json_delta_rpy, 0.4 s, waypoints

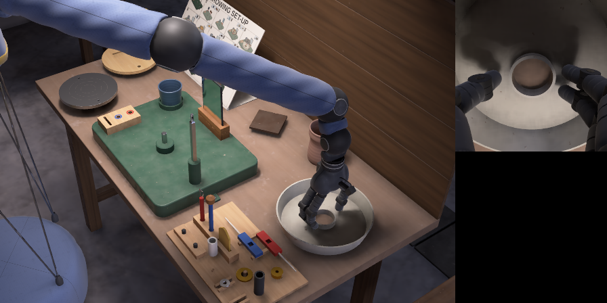R 745 -874 797, 0 0 -100, -100 0 0, 79, tips 0 -52 176, 15 50 178, -15 50 178. Base. Camera -169 -1779 2106, 41 63 -65, 84 -55 0

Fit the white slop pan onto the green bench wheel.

{"arm": {"position": {"x": -0.4, "y": 0.8, "z": -11.6}, "rotation": {"roll": -0.2, "pitch": -0.3, "yaw": -0.1}, "thumb": {"thumb_x": 0.0, "thumb_y": 1.9, "thumb_z": 0.0}, "index": {"index_x": 0.0, "index_y": -1.8, "index_z": 0.0}, "middle": {"middle_x": 0.0, "middle_y": -1.8, "middle_z": 0.0}}, "base": {"forward": 0.0, "left": 0.1, "turn_left": 0.0}}
